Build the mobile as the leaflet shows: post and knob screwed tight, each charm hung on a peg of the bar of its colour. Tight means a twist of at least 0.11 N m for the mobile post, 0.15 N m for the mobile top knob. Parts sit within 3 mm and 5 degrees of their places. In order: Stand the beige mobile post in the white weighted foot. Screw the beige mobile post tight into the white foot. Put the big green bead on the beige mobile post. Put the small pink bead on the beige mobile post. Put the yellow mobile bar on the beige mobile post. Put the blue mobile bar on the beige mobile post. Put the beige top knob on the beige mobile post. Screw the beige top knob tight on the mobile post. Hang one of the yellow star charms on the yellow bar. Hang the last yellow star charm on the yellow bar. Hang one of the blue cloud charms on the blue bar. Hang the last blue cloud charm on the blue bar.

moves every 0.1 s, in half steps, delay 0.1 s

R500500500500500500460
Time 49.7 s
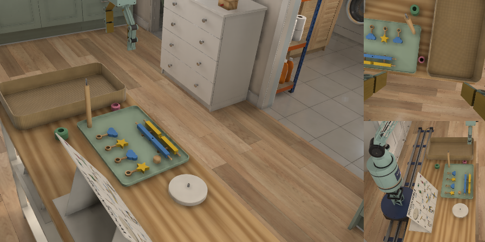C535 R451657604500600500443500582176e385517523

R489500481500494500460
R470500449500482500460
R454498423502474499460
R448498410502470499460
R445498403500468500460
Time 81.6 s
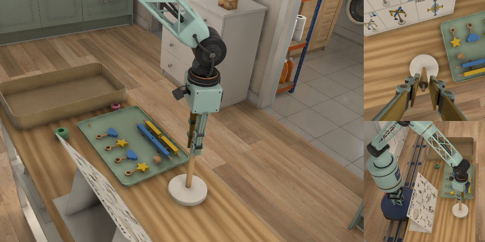C535 R527685477500600500470500596027e434528461

R500500500500422500500
R500502500500422500500
R500500500500422500500
R500500500500422500500
R500500500500422500500
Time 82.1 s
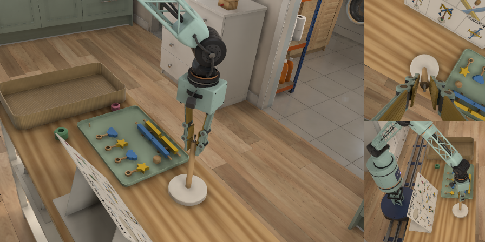C535 R527685477500600500412500548027e434528461

R500500500500422500500
R500500500500422500500
R500500500500422500500
R500500500500426500500
R500500500500432500500
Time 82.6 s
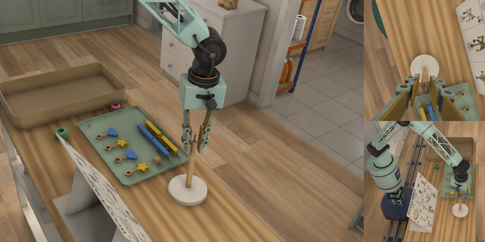C535 R527685477500600500403500475027e434528461

R500500500500448500500
R500500500500464500483
R500500500500482500500
hold
hold
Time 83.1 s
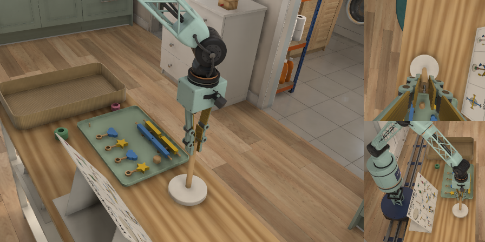C535 R526685477500600500419500441019e434528461

hold
hold
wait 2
R503500503499524498500
R503500503499548498500
R503500503500564500500
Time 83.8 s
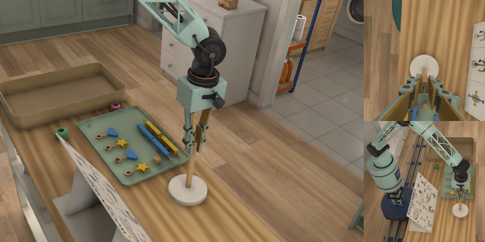C535 R526685477500600500412500452019e434528461

R503500501500576500500
R503500501502580499500
R503500501502580499500
R503500501500580500500
R501500502499580498500
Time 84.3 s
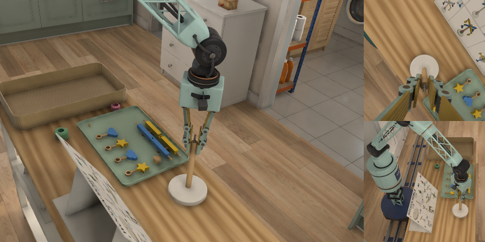C535 R526685477500600500402500522019e434528461

R501500502500580500500
R501500502500580500500
R501500502500580500500
R501500502500580500500
R501500502502580499500
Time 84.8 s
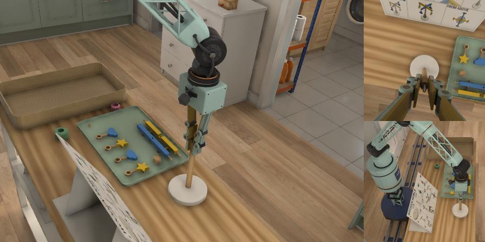C535 R526685477500600499445500583019e434529461

R501500502501580497500
R501500502499582498500
R501500504500580500500
R501500504500580500500
R501500502502580499500
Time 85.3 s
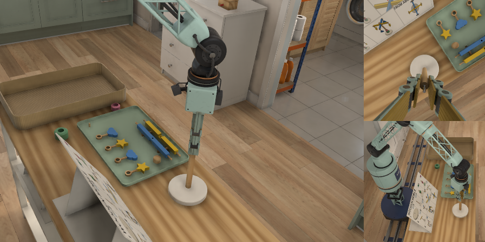C535 R527685477500600499518501598019e434528461

R501500502502580499500
R501500502502580499500
R501500504500580500500
R501500504500580500500
R501500504501582497500
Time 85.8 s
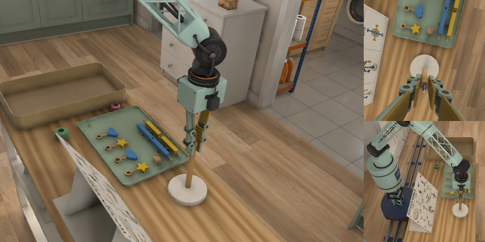C535 R526685477499600499581501559019e434529461

R503500501501582497500
R502500499500580500500
R503500501500580500500
R503500501499576498500
R504500501499568498500
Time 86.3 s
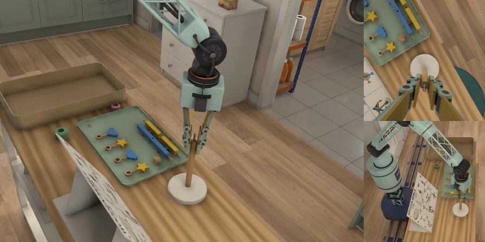C535 R526685477499600500599501488019e434529461

R504498499499558498500
R504500499502552499500
R501498497500544500500
R502498499500536500500
R502498499499524498500
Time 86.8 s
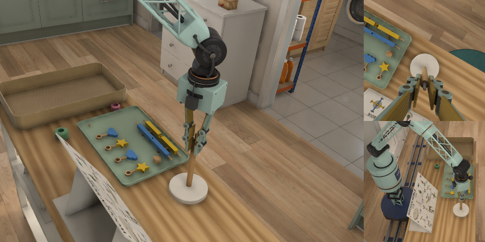C535 R526685477499600500584501445019e434529461

hold
hold
R500500500500500500500
hold
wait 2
R500500500
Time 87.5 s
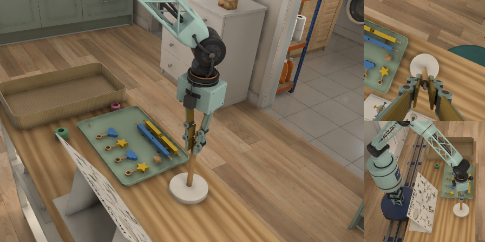C535 R526685478500600500578500437019e434528461

hold
hold
hold
R500500500500500500521
hold
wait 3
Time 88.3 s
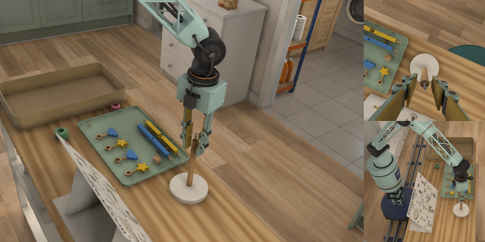C535 R526685478500600500578500437040e434528462

hold
R501458497500502500500
R496420499500500500534
R456422509501492502500
R417460523502482506500
R396492530504468511500
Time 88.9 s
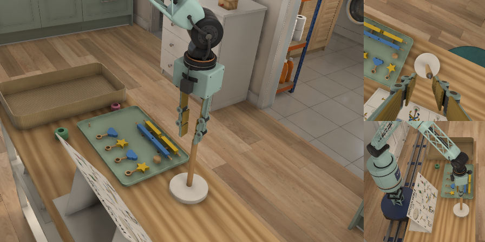C535 R520672479500600501580501440050e427521461

R392510529505454515500
R393526529507448519500
R393530529509446520500
R396530530512446521500
R397532532512448521500
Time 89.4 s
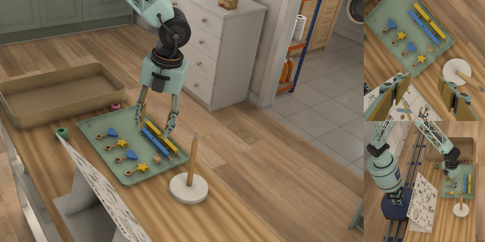C535 R491676486487599503597513482074e417513464

R400530535514448521500
R401530539515448520500
R404532540515448520500
R405532544517448519500
R410532546519450519500
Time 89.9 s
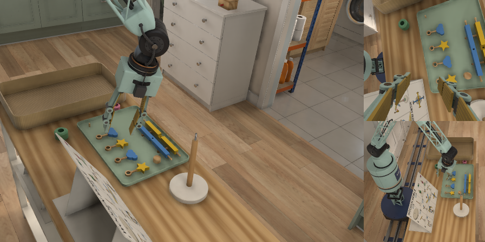C535 R463685496471595504591527533074e415514470

R413532549519450517500
R415532553520450516500
R417532554522450516500
R420532555522450516500
R423532559522450516500
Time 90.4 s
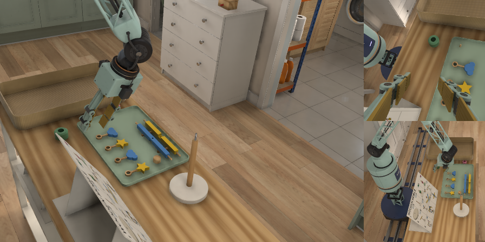C535 R440694510457590502560527576074e417518482

R426532560524452515500
R426532560526452514500
R426532562526452514500
R428532561526452514500
R434532555526458514500
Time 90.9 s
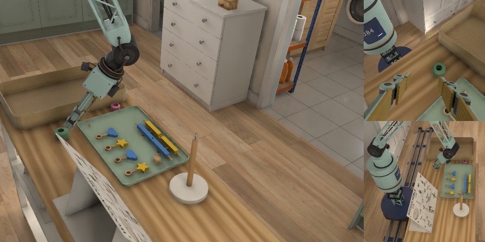C535 R419702527446584497514513598074e418526499

R441532550524464513500
R447532544515478507500
R454532539
R470534523
R489536510
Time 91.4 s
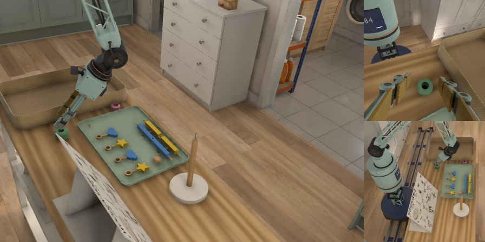C535 R404711538442581494490501600074e416534515

R499524503
hold
hold
hold
R497522499
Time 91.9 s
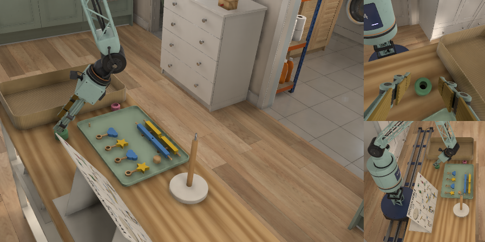C535 R404715539441581495491500600074e418537517

R496546499
R497552499
R499544498
R500534500
R501524502
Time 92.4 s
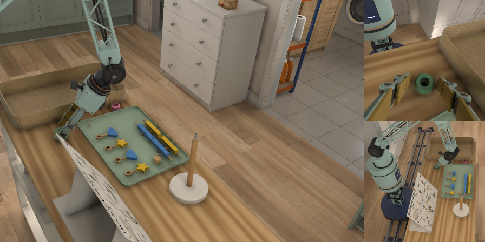C535 R403726539441580495491500600074e423545521

R500512500
R500506500
hold
hold
R500500500500500500469
hold
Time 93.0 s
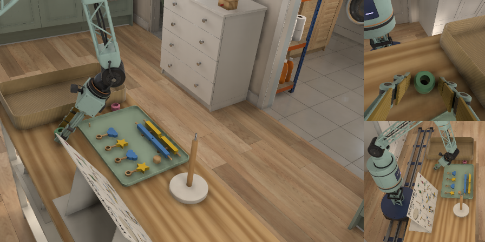C535 R403729539441581495491500600074e425548522

hold
hold
hold
hold
hold
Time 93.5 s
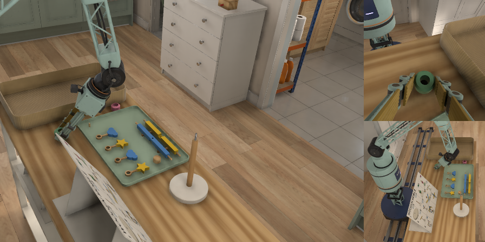C535 R403729539441581495491500600050e425548522

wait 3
R507470495
R516442490500502500500
R534436482499506498500
R554448473498510501500
R573448462496524501500
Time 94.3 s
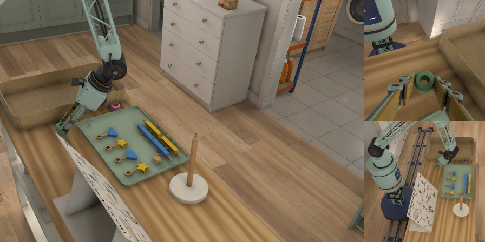C535 R407719537443582497494500600050e422540515

R588444455496540499500
R593444451497546499500
R595446450497546497500
R595446452497544497500
R597446451497542497500
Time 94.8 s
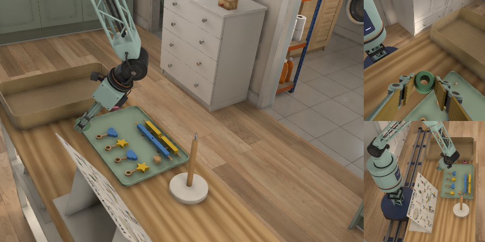C535 R431704525445582515529502596050e427530490

R595448452497542497500
R595448452499542496500
R595446452499540498500
R595446452499540498500
R595446452499538498500
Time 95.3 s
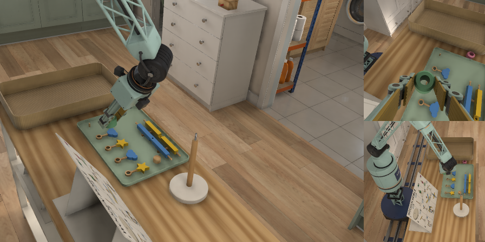C535 R458689512457584533565503576050e427522467

R595446450501538496500
R597450451503536497500
R597450451503536497500
R599452451503536497500
R599452451504534499500
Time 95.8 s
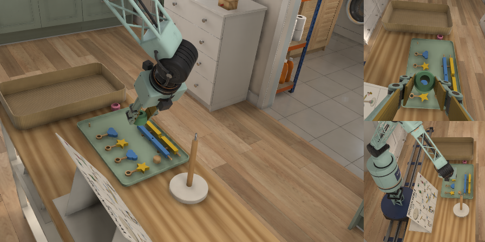C535 R485674498472584547587502549050e426519451

R601456450504534499500
R601460450506534498500
R601464450506532498500
R597472451506530498500
R585484458506522498500
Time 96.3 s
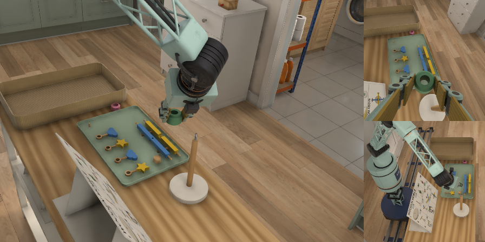C535 R512661484487582556598502520050e429522439

R567496466505514496500
R541516484
R518528496501504496500
R504522501
hold
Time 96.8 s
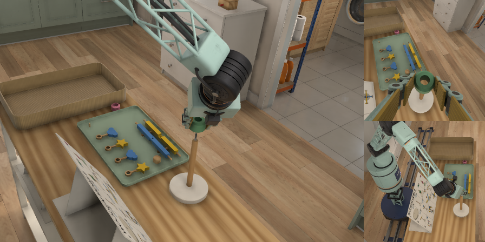C535 R528662477493580559600501509050e435528433

hold
hold
R499516503498500501500
R499532503
R499544503
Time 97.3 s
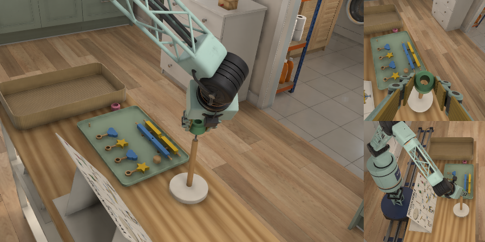C535 R527664477495581559600500508050e435528434

R498548501
R500552500
R500558500
R500572500
R500586500
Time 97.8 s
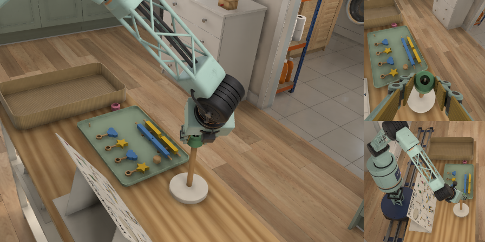C535 R527678477494581559600501509050e441535433

R500594500
R500592500
R500590500
R498590501
R497582499
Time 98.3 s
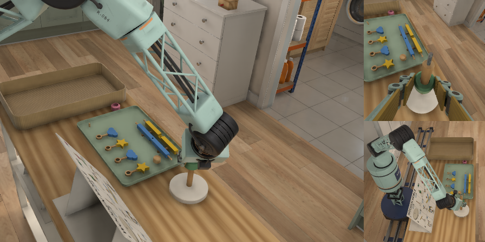C535 R527703477494581559600501509050e452549432

R498570501
R500550500
R500534500
R500522500
R500518500498500501500
